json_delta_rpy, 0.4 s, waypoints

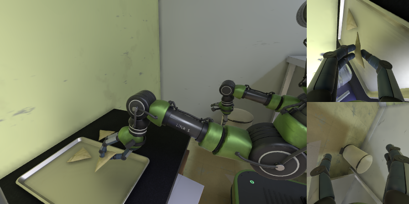R 366 -342 540, 26 -59 -76, 50 -59 63, 126, tips 0 -75 146, 12 74 147, -12 74 147. L 714 311 643, 73 33 -60, -55 -24 -80, 9, tips 0 13 146, 12 -14 148, -12 -14 147. Camera 386 593 1003, 41 -83 -39, -91 -42 -4

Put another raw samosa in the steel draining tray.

{"right": {"position": {"x": -0.1, "y": -0.2, "z": 0.0}, "index": {"index_x": 0.0, "index_y": -0.1, "index_z": 0.0}, "middle": {"middle_x": 0.0, "middle_y": -0.1, "middle_z": 0.0}}, "left": {"position": {"x": 0.0, "y": -0.8, "z": -14.8}, "rotation": {"roll": 0.0, "pitch": 0.0, "yaw": -0.1}, "grip": 0.00, "thumb": {"thumb_x": 0.0, "thumb_y": -2.8, "thumb_z": -1.1}, "index": {"index_x": 0.0, "index_y": 4.4, "index_z": -0.9}, "middle": {"middle_x": 0.0, "middle_y": 3.4, "middle_z": -1.2}}}
